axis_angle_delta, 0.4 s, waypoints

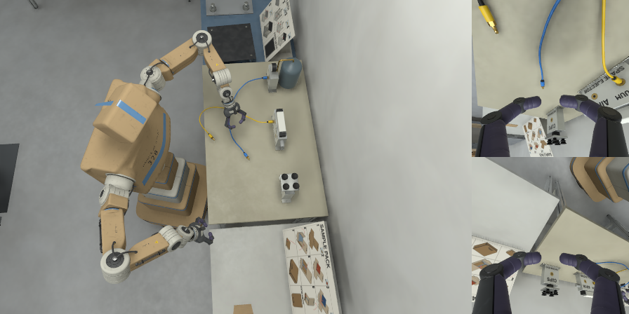R 399 -309 194, 34 29 -89, -65 76 0, 26, tips 0 -21 130, 0 21 131. L 429 256 148, 35 -32 -88, 67 75 0, 26, tips 0 22 130, 0 -21 130. Base. Camera 536 -451 1642, -5 33 -94, 98 19 1

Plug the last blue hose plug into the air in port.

right position: 0.0 -0.1 0.0; rotation: 0.82 -0.38 0.43 0.1; gripper: 2.5; thumb: 0.0 0.0 -0.1; index: 0.0 0.0 0.0
left position: 5.7 -9.4 -11.8; rotation: -0.33 -0.48 -0.81 3.4; thumb: 0.0 0.0 0.0; index: 0.0 0.0 0.0
base: 0.0 0.0 0.0
